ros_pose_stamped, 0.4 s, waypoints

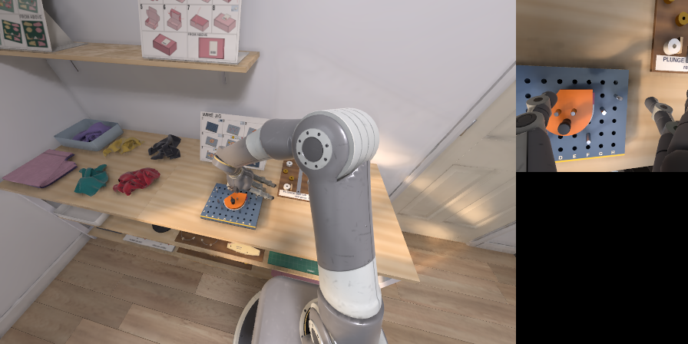R 509 332 94, 29 -15 -95, -2 -99 15, 142, tips 0 -84 177, 30 124 157, 0 81 179, -30 123 159. Base. Camera 18 175 758, 67 15 -72, 21 -98 0
pose: {position: {x: 0.5087, y: 0.3324, z: 0.0936}, orientation: {x: 0.986, y: -0.001, z: 0.146, w: 0.074}}
gripper: {position: 0.1424}
thumb: {thumb_x: 0.0000, thumb_y: -0.0844, thumb_z: 0.1768}
index: {index_x: 0.0303, index_y: 0.1242, index_z: 0.1571}
middle: {middle_x: 0.0000, middle_y: 0.0813, middle_z: 0.1786}
ring: {ring_x: -0.0303, ring_y: 0.1228, ring_z: 0.1587}
base: {forward: 0.0000, left: 0.0000, turn_left: 0.000}

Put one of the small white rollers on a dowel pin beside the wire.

pose: {position: {x: 0.5370, y: 0.2836, z: 0.1051}, orientation: {x: 0.991, y: 0.003, z: 0.121, w: 0.062}}
gripper: {position: 0.1141}
thumb: {thumb_x: 0.0000, thumb_y: -0.0725, thumb_z: 0.1759}
index: {index_x: 0.0303, index_y: 0.1243, index_z: 0.1571}
middle: {middle_x: 0.0000, middle_y: 0.0630, middle_z: 0.1781}
ring: {ring_x: -0.0303, ring_y: 0.1253, ring_z: 0.1566}
